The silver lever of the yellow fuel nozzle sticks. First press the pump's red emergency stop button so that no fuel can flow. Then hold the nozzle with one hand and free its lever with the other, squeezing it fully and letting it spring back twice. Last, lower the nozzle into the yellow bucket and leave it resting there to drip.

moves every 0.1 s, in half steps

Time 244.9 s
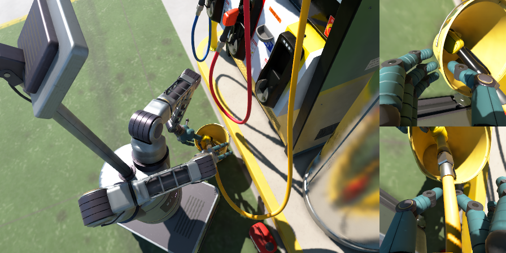C561 R464969437513591540591472532000t500485730i537645721m500511735r463645721e467791354 L432984481536593508590467472029t500530732i537462735m500473734r463475734e449805493

Li500504500
Li500504500
Li500504500
Li500505500
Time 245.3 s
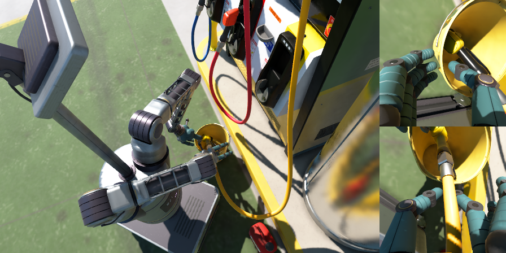C561 R465969437513591540591472532000t500485730i537645721m500511735r463645721e467791354 L432984481536593508590467472031t500531732i537466735m500472735r463472734e449805493

Li500505500
hold
Rt500501500m500496499
hold
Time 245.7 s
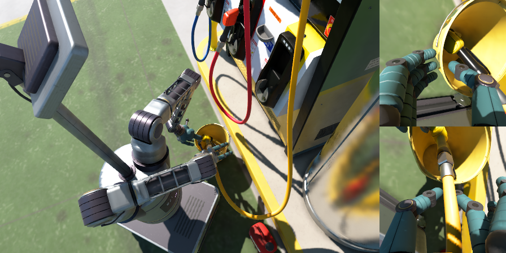C561 R465969437513591540591472532000t500485731i537645721m500511735r463645721e467791354 L432984481536593508590467472031t500531732i537471735m500472735r463472734e449805493

hold
Li500501500
Rt500500499i500502499m500498499r500502499
Rt500495500i500509494m500505499r500509494
Rt500490501i500516488m500512500r500516488
Rt500489501i500516487m500513500r500516487
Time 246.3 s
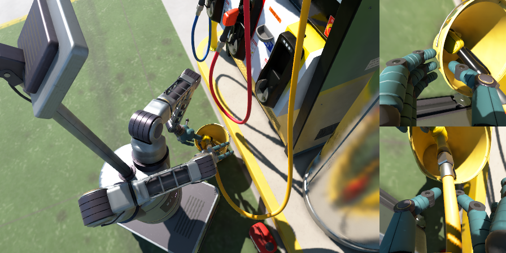C561 R464969437513591540591472532005t500481731i537653716m500515734r463653715e467791354 L432984481536593508590467472031t500531732i537471735m500472735r463472734e449805493

Li500501500
Rm500504500
Rt500499500m500501500 Li500502499
hold
Rm500499500
Rt500501500
hold
R500496500t500494500m500506500 Lt500506500i500495500m500495500r500495500
R504494502t500488501m500512500 L500494500t500511500i500488500m500489500r500489500
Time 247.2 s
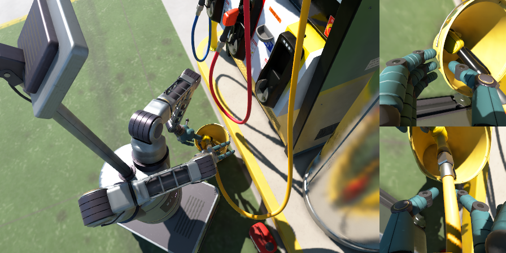C561 R465969437513591540591472532022t500474731i537664706m500524735r463664706e467791354 L432984481536593508590467472033t500532732i537471734m500471735r463471734e449805493

R508492502t500483500m500517500 L498492499t500512500i500485500m500488500r500488500
R511490501t500482500m500518500 L498490499i500491500
R513488502t500483500m500517500 L496486498i500497500
R511486501 L496480498
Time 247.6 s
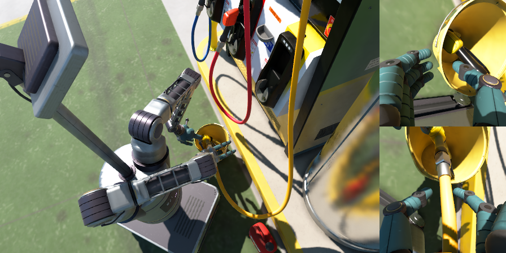C561 R467968438513591540591472532062t500454732i537664706m500544735r463664706e467789354 L432983481536593508590467472055t500543732i537458734m500459735r463459735e449803494

R507484499 L496474500i500501500
R504480496 L496466500
R502474492 L496460500
R495468487 L496454498
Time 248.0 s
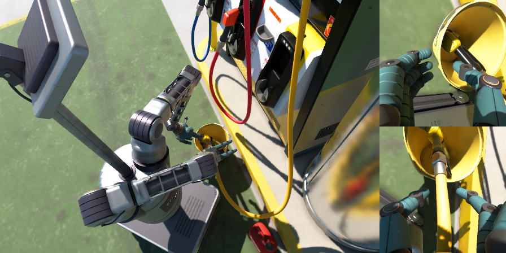C561 R468964437513590540591472532074t500448732i537664706m500550735r463664706e469786353 L431976481536593509590468472056t500543732i537459734m500459735r463459735e451798495

R492464485 L494448499
R495460484 L491442500
R492452480 L487434500
R490442475 L487426500
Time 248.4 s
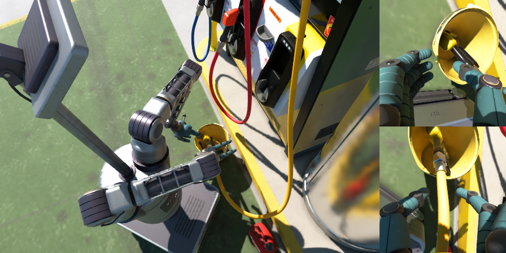C561 R467957434514590541590472532074t500448732i537664706m500550735r463664706e472778350 L430966481536593509591468472056t500543732i537459734m500459735r463459735e452789498

R490434471 L484422501
R488428470 L482424500e490442520
R490424471 L479430501
R490422475 L478434500
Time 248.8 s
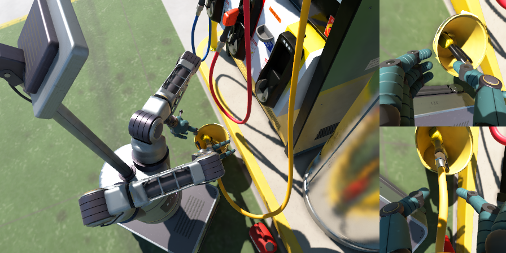C561 R465941427514590541590471532074t500448732i537664706m500550735r463664706e477765344 L426949481535593509591468472056t500543732i537459734m500459735r463459735e452776501

R491422478 L478438500
R492422480 L475440501
R493430483 L477448502
R495446488 L480462499
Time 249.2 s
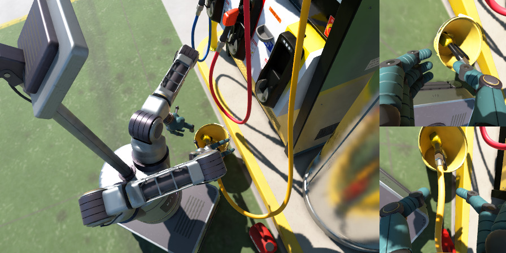C561 R463925423514590541590471532074t500448732i537664706m500550735r463664706e478750341 L421937481536593509591468472056t500543732i537459734m500459735r463459735e451767504

R496468494 L488478501
R498486499 L494490499
hold
hold
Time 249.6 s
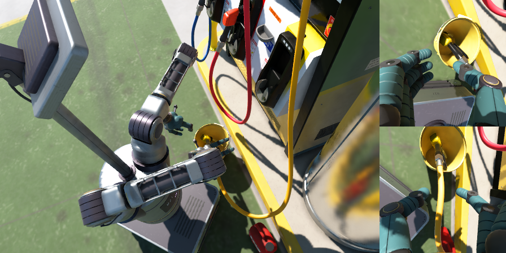C561 R463921422514590540590472532074t500448732i537664706m500550735r463664706e478745341 L420934481536593508590467472056t500543732i537459734m500459735r463459735e450765504

hold
hold
hold
hold
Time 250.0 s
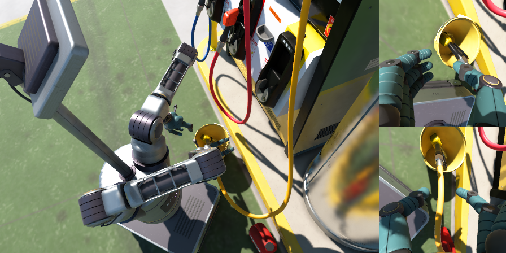C561 R463922422513591540590472532074t500448732i537664706m500550735r463664706e478745341 L420934481536593508590467472056t500543732i537459734m500459735r463459735e449765504

hold
hold
hold
